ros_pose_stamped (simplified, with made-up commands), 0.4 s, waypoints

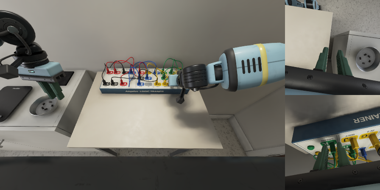R 568 -173 868, 61 -1 -79, 0 100 -1, 22. L 416 321 962, -28 3 -96, 11 99 0, 22. Base. Head 0 54. Camera 200 0 1263, 59 0 -81, 0 -100 0
right_pose: {position: {x: 0.5682, y: -0.1730, z: 0.8683}, orientation: {x: 0.000, y: 0.946, z: -0.007, w: 0.324}}
right_gripper: {position: 0.0217}
left_pose: {position: {x: 0.4165, y: 0.3207, z: 0.9616}, orientation: {x: -0.052, y: -0.988, z: -0.007, w: 0.144}}
left_gripper: {position: 0.0217}
base: {forward: 0.0000, left: 0.0000, turn_left: 0.000}
head: {pan: 0.001, tilt: 0.942}

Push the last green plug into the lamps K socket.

right_pose: {position: {x: 0.5545, y: -0.1741, z: 0.8903}, orientation: {x: 0.000, y: 0.959, z: -0.007, w: 0.283}}
left_pose: {position: {x: 0.4166, y: 0.3207, z: 0.9612}, orientation: {x: -0.052, y: -0.988, z: -0.007, w: 0.145}}
base: {forward: 0.0001, left: 0.0000, turn_left: 0.000}
